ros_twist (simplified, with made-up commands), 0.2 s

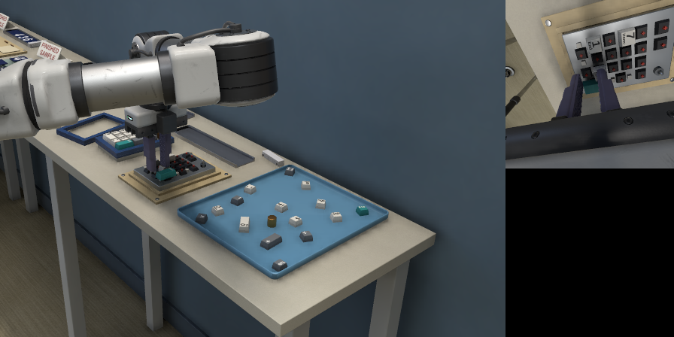R 590 240 52, 0 0 -100, 97 23 0, 21. Base. Camera 225 -798 593, 43 78 -45, 88 -47 3

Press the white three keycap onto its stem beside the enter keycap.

twist: {linear: {x: -0.002, y: -0.002, z: -0.021}, angular: {x: 0.00, y: 0.00, z: 0.00}}
gripper: {position: 0.021}
cmd_vel: {linear: {x: 0.000, y: 0.000}, angular: {z: 0.00}}
